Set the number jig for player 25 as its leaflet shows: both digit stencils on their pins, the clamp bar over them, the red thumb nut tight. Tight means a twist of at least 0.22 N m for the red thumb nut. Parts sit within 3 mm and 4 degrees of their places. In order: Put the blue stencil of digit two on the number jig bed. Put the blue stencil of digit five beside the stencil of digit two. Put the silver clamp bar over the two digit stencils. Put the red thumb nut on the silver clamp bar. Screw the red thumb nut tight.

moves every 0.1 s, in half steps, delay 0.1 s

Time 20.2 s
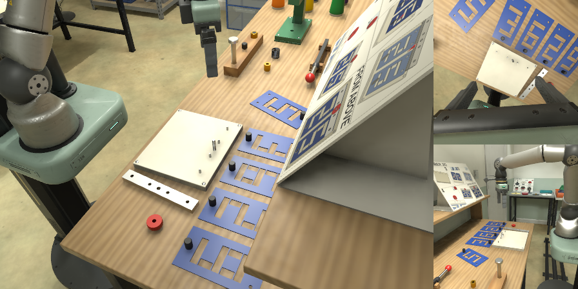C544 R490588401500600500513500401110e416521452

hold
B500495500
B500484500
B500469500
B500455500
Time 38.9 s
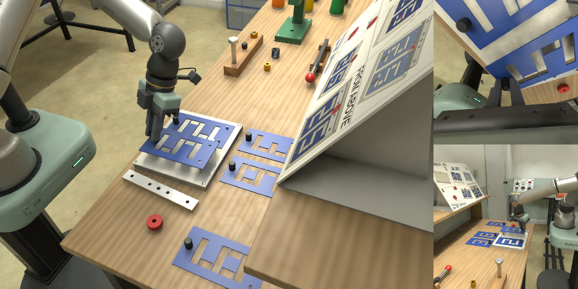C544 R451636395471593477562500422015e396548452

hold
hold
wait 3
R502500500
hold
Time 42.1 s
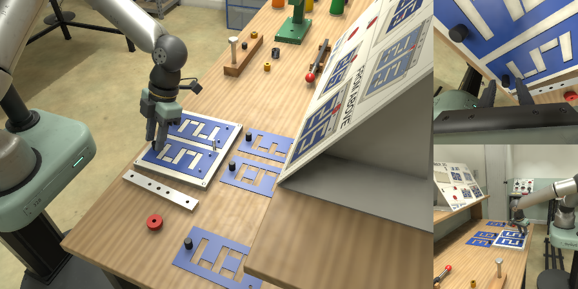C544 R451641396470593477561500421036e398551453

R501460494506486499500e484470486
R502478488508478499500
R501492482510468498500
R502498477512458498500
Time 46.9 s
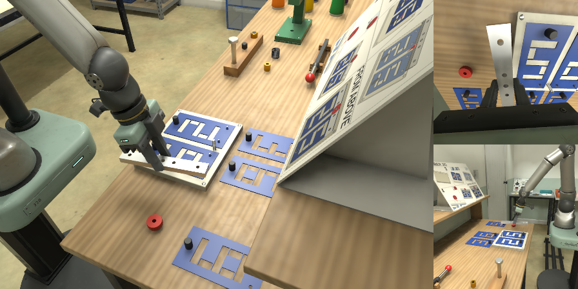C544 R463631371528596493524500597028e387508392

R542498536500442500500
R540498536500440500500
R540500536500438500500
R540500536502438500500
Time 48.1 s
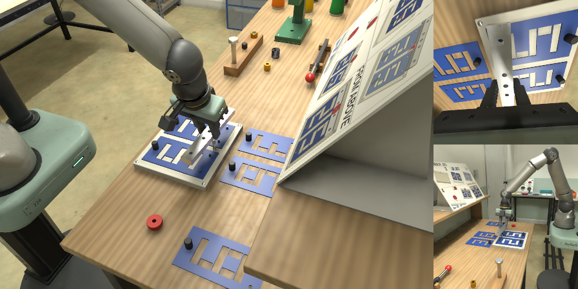C544 R488632394513596525411500546028e412518387

R505518503500490498500
R502512502
hold
hold
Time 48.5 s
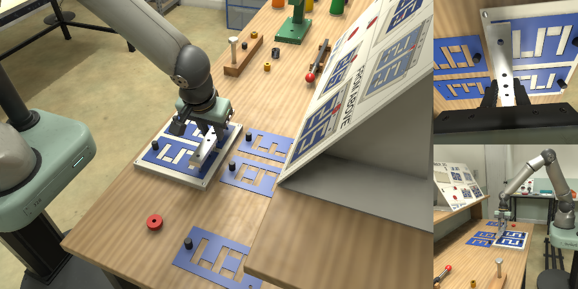C544 R489634394512596526409500542028e414519387

hold
R500504498
R498510498
R498512498
R500510500
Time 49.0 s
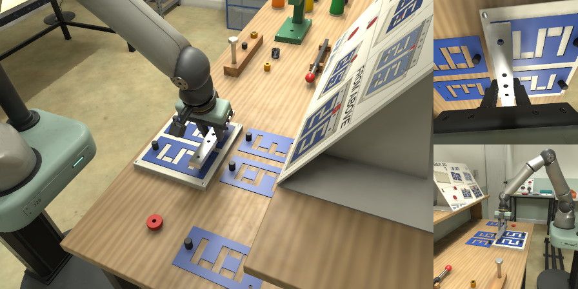C544 R489636394512596526409500542028e415519387

R502508500
R500506500
hold
hold
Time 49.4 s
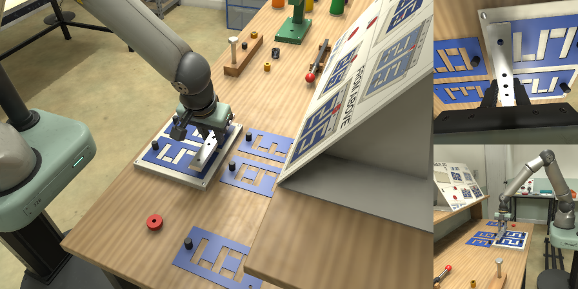C544 R489638394512596526409500542028e416520387

hold
R500506500
R500514500
R500520500
R500520500
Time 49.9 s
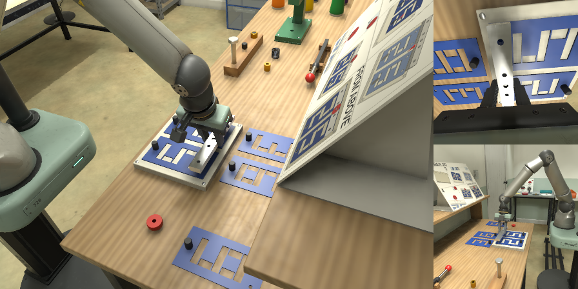C544 R489640394512596526409500542028e417521386

R500518500e513510508
R500514498e511508508
R500508500e506504501
hold
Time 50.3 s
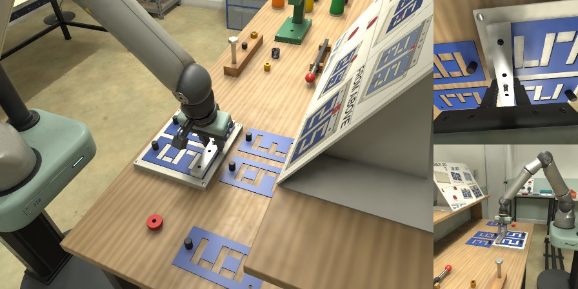C544 R489644394512596526409500542028e420522387

hold
R500500500500500500520
hold
hold
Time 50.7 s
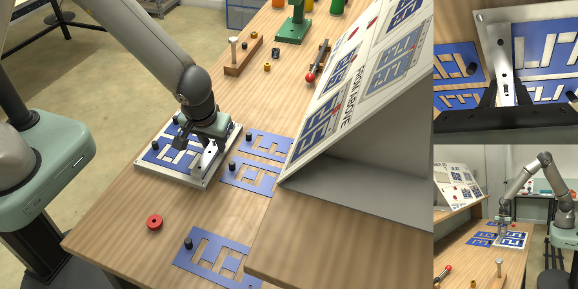C544 R489644394512596526409500542047e420523387

hold
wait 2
R500488500
R500474500
R497458496498498500500
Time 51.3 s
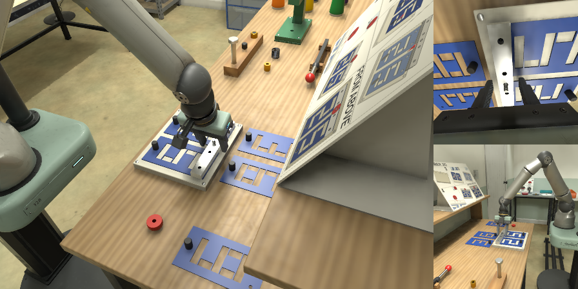C544 R489641394512596526409500542048e418521387

R492452489498494500500
R486460478496488499500
R480474467493480497500
R470488454489470498500
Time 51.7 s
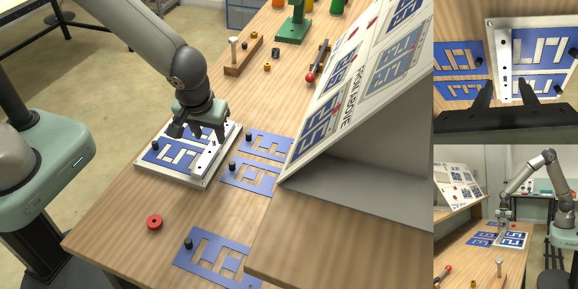C544 R487633390511596524407502536048e413518386

R459496438488464498503
R453500425485456496500
R445500414483448497500
R443500410482446499500
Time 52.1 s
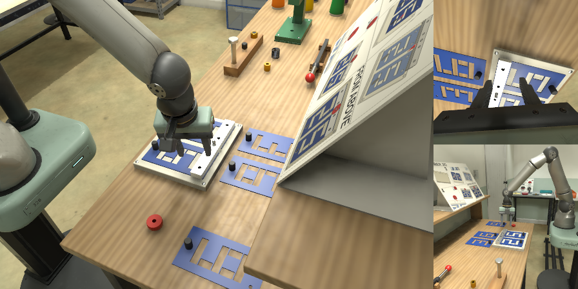C544 R476632373507598516400507500051e406514380

R445500412482446501500e477490484
R448502417484448501500e479492485
R451504423486454502500e483494483
R456512430488458504500e493498483
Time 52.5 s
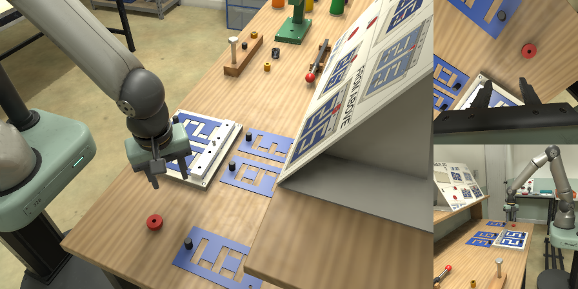C544 R466633357503600507407506465051e402512376

R462520441490464504500
R474520456492474501500
R483516472494484501500
R492510489498492502500
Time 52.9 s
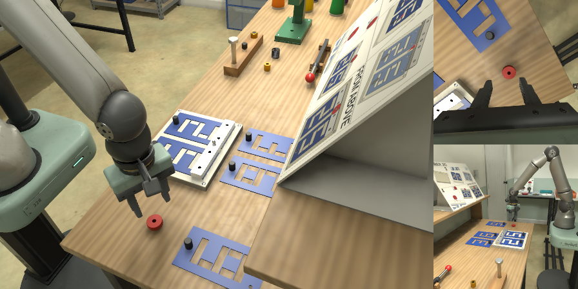C544 R458637344501600500419501442051e402513372

hold
hold
hold
R502514500
R500528500
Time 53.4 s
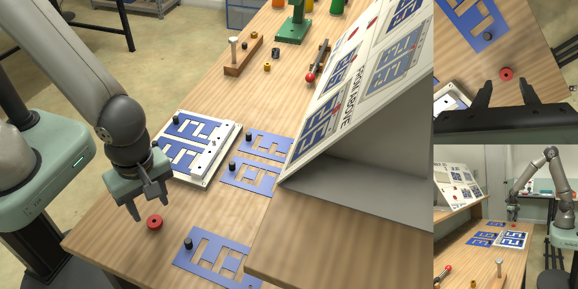C544 R458637344500600500419500441051e403513372

R500542500
R500548498498500498500
R500542498
R498528500
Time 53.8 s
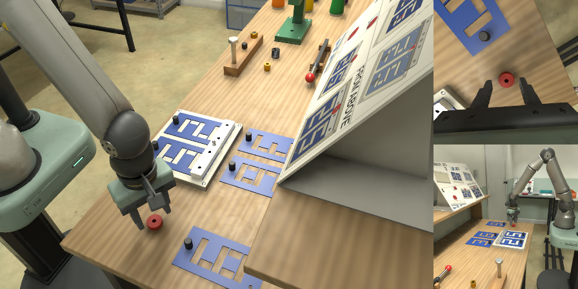C544 R458646344500600500419500441051e409516371

R500514500
hold
hold
R500500500500500500460
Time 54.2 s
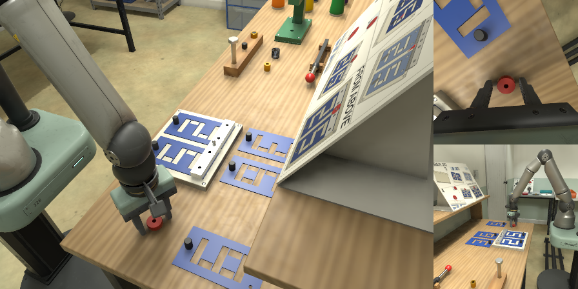C544 R458650344500600500419500441051e411517370

R500500500500500500460
R500500500500500500466
hold
R500498500
R500488500
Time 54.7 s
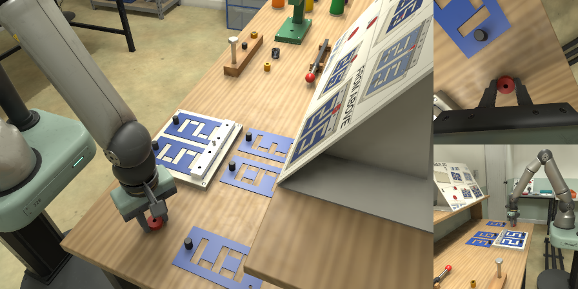C544 R458650344500600500419500441032e411517370

R500474500
R500452502
R503438504
R505440507500494500500
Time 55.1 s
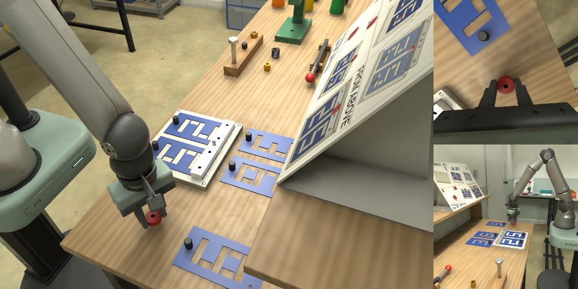C544 R458642344501600499419500441032e404513372

R509452515500488502500
R514466522500484502500
R519480529500478500500e496498515
R525492539500470500500
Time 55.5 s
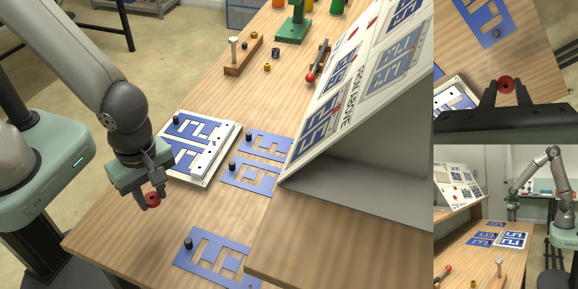C544 R460632348500600500425500433032e399511374

R532498549502462500500
R541500562502454500500
R544500572500446500500
R549500577500442500500
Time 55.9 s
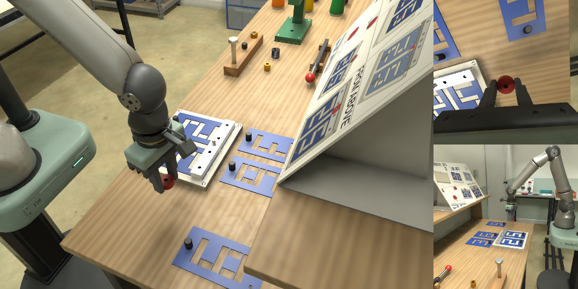C544 R467631358500600500446500416032e402512376

R549500577500442500500e527512502
R549500579500442500500e528514475
R549500577502442500500e533520454
R547500573502444500500e540526447
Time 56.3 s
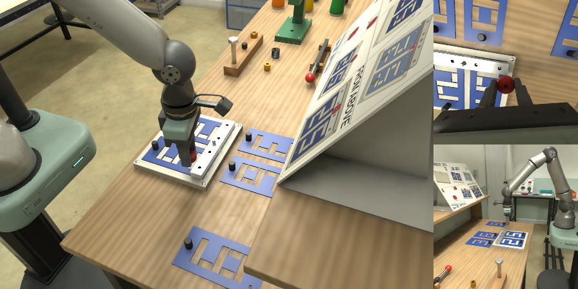C544 R477631375500600499488499401032e408515375

R544500570502448498500e542530446
R536502557502458498500e541532455
R527506542502470500500e535530466
R517512528502482500500e529524477
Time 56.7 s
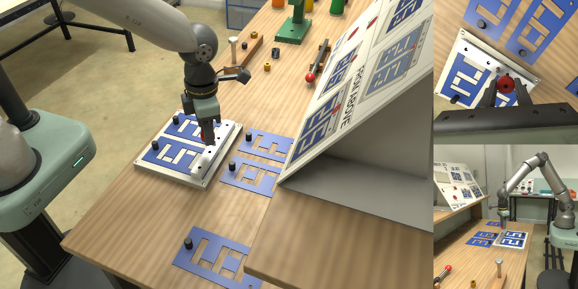C544 R487632390500600500526500404032e417521364

R506518513500490500500e520518485
R503514506
R500506502
hold
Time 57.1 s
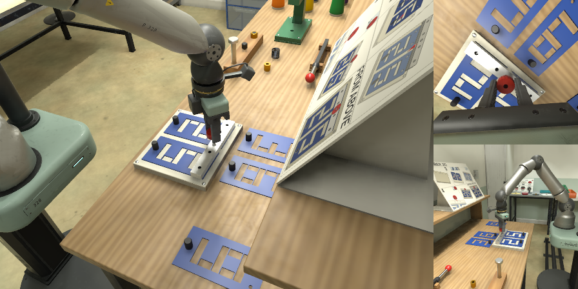C544 R489635394500600500536500407032e422526361

hold
R500506498
R500512498e508508489
R500516498e510510484
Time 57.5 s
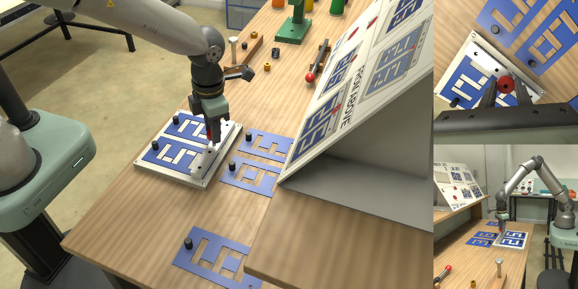C544 R489636394500600500535500406032e422526361

R500516500e510510486
R500516500e510512486
R500514500e508510489
R498508500
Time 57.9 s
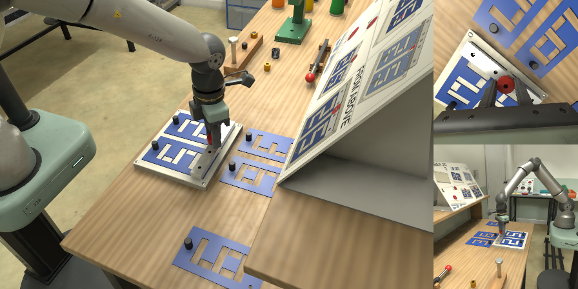C544 R489639394500600500535500406032e424528358

R500504500
hold
hold
R500502500500536500500
R500502500500576500500
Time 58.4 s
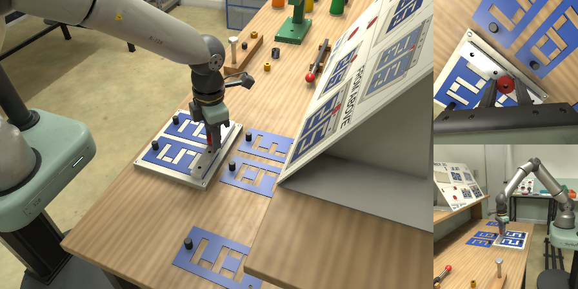C544 R489640394500600500532500405032e424528358

R500502500500596500500
R500502500500604500500
R500502500500608500500
R500502500500610500500
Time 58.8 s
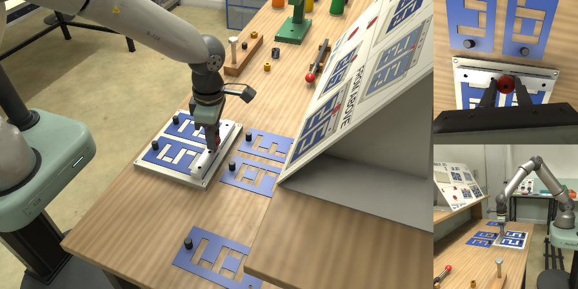C544 R489640394500600500469500405032e423526363

R500502500500610500500
R500502500500608500500
R500502500500608500500
R500502500500608500500
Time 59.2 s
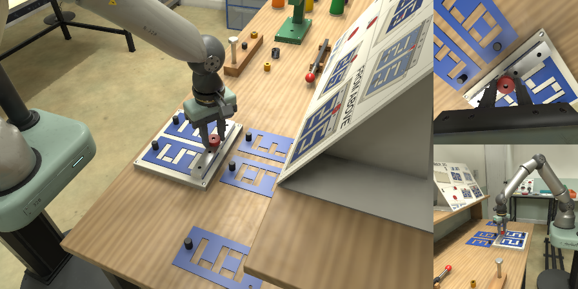C544 R489640394500600500408500460032e422524371

R500502500500608500500
R500502500500608500500
R500502500500608500500
R500502500500610500500
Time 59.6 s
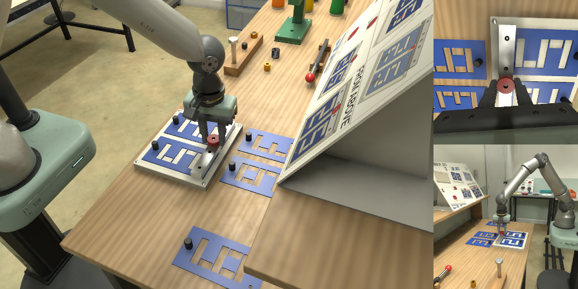C544 R489640394500600500414500550032e421523380

R500502500500610500500
R498502500500608500500
R498502500500608500500
R498502500500608502500e498504537
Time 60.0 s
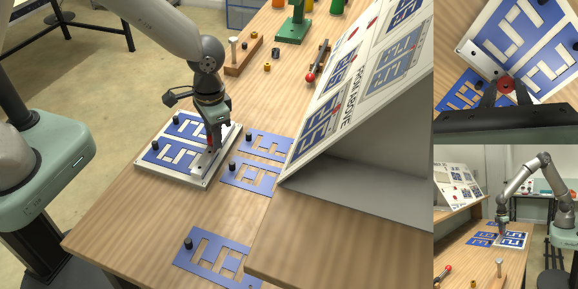C544 R489640394501600500480500598032e420523386

R498502500500608502500
R498502500500608500500
R498502500500608500500
R498502500500608500500
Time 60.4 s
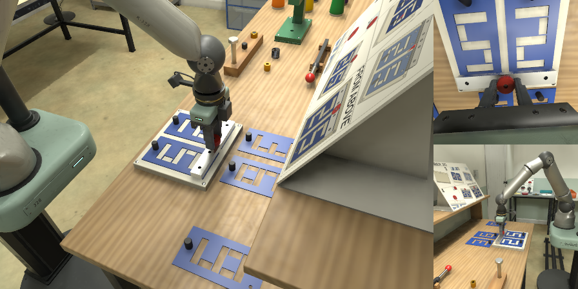C544 R489640394500600500559500581032e419523394

R498502500500608500500
R498502500500608500500
R500502500500608500500
R500502500500610500500
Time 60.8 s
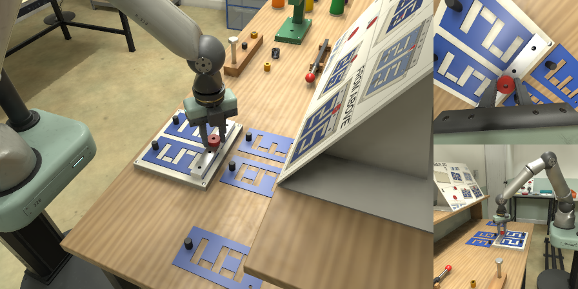C544 R489640394500600500598500521032e419524399

R500502502500610500500
R500502502500608500500
R500502500500608500500e499514543
R500502500500608500500
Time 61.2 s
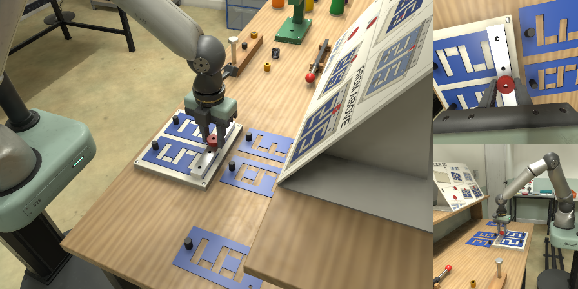C544 R489640394500600500574500433032e418527409

R500502500500600500500
R500502500500584500514
R500502500500550500511
R500502500500518500500
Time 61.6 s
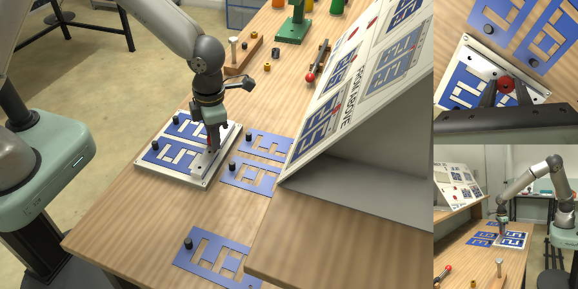C544 R489640394500600500519500402045e418530415

hold
R500500500500492500500
R500500500500460500500
R500500500500428500500
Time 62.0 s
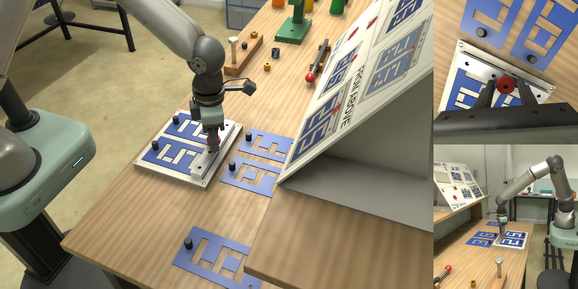C544 R489640394500600500518500402043e418529414

R500500500500406500500
R500500500500396500500
R500500500500392500500
R502498500500392500500
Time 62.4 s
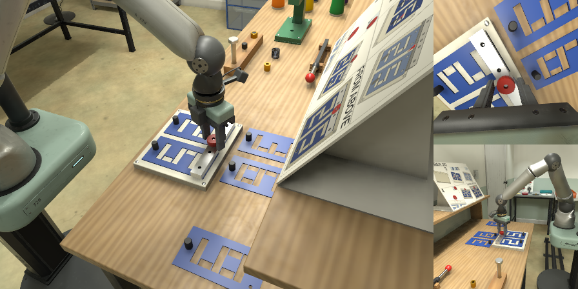C544 R489640394500600500572500431043e418527408

R500500500500392500500
R500500500502392500500
R500500502502392500500
R500498500500392500500
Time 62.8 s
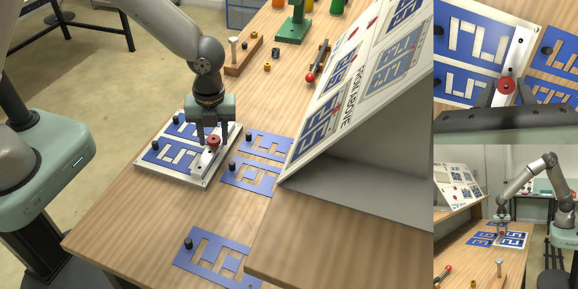C544 R489640394500600500599500517043e419524398

R500500500500392500500
R500500500500392500500
R500500500500392500500e502498475
R500500500500392500500
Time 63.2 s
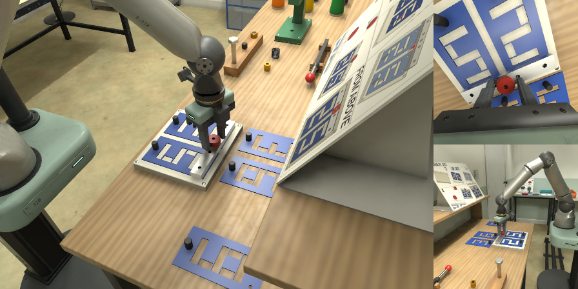C544 R489640394500600500562500579043e420523392

R500500500500392500500
R500498500500392500500
R500500500500390500500
R500500500500392500500
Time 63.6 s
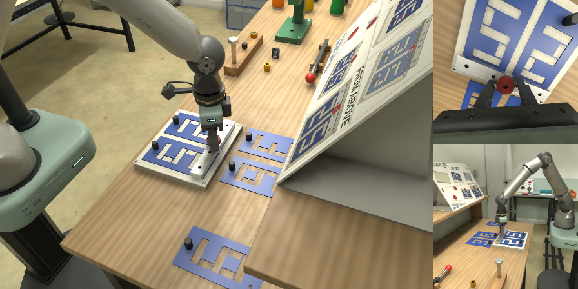C544 R489640394500600500473500596043e420523384

R500500500500392500500
R500500500500392500500
R500500500500392500500
R500500502500392500500
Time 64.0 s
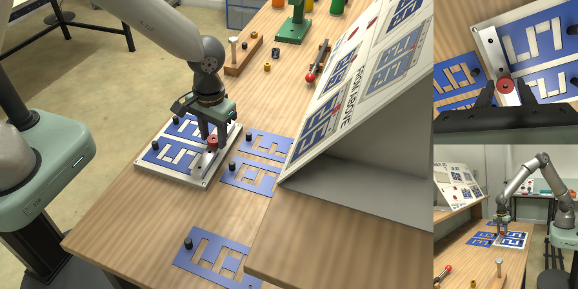C544 R489640394500600500415500553043e421523379

R500500502500392500500
R500500500500392500500
R500500498500392500500
R500500500500392500500
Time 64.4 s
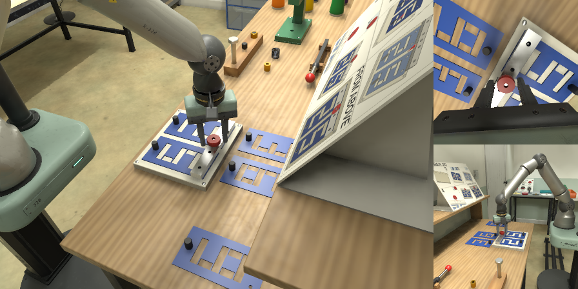C544 R489640394500600500407500463043e423525370

R500500502500392500500e504508473
R500500500500392500500
R500500500502392500500
R500500500502394500500
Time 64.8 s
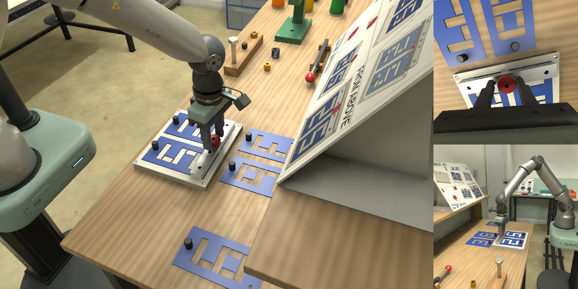C544 R489640394500600500465500406043e424527363

R500500500500400500500
R500500500500414500500
R502500500500450500500
R500502500500484500500
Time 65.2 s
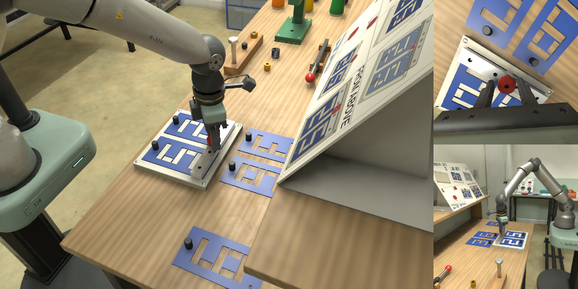C544 R489640394500600500529500404043e425529357

hold
hold
R500500500500500500460
R500500500500500500460
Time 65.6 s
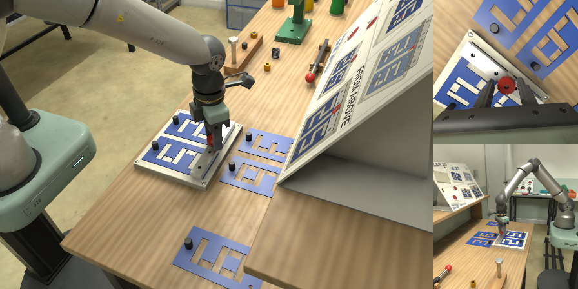C544 R489640394500600500536500407043e425530356

R498498502500500500467
hold
R498498502500506500500
R498500502500538500500
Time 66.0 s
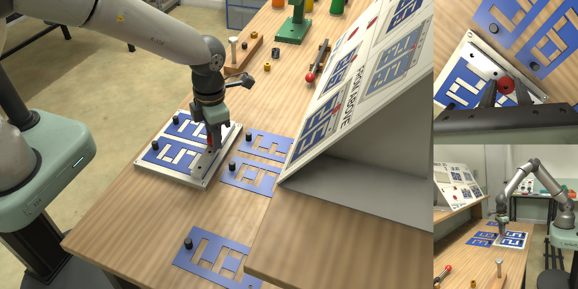C544 R489640394500600500534500406032e425529357

R498500502500574500500
R498500502500596500500
R498500502500606500500
R499500504500608500500
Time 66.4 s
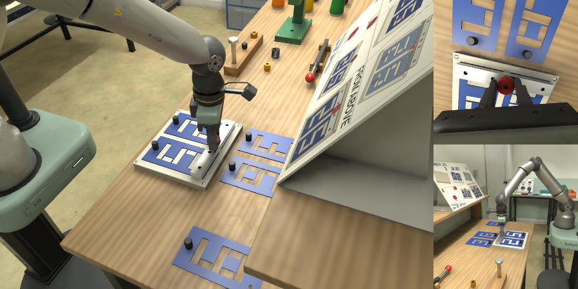C544 R489640394500600500469500405032e424527363

R499500504500610500500
R499500504500610500500
R499500504500610500500
R499500504502610500500
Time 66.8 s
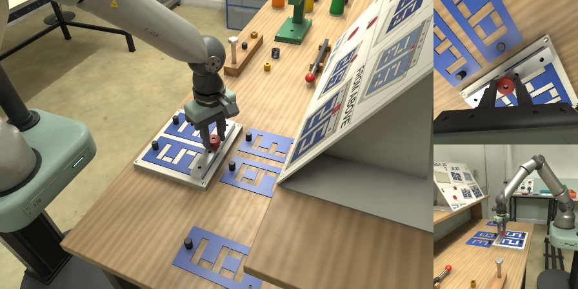C544 R489640393500600500409500459032e422525370

R501500504502610500500
R501500504500610500500
R501500504500612500500
R501500504500612500500
